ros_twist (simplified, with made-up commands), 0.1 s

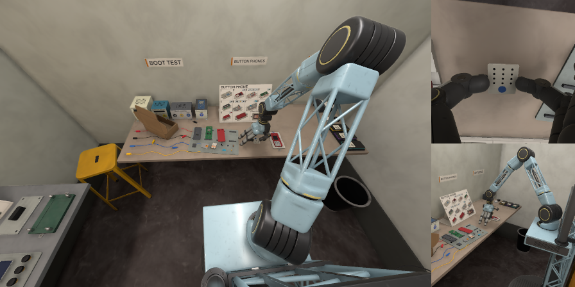R 628 -149 852, -1 2 -100, 2 100 2, 36, tips 0 -32 158, 30 110 168, 0 28 161, -30 110 168. Camera 15 196 1640, 61 -6 -79, -9 -100 0

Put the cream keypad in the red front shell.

twist: {linear: {x: -0.004, y: -0.232, z: -0.024}, angular: {x: 0.05, y: 0.01, z: -0.08}}
gripper: {position: 0.021}
thumb: {thumb_x: 0.000, thumb_y: 0.000, thumb_z: 0.000}
index: {index_x: 0.000, index_y: 0.000, index_z: 0.000}
middle: {middle_x: 0.000, middle_y: 0.000, middle_z: 0.000}
ring: {ring_x: 0.000, ring_y: 0.000, ring_z: 0.000}
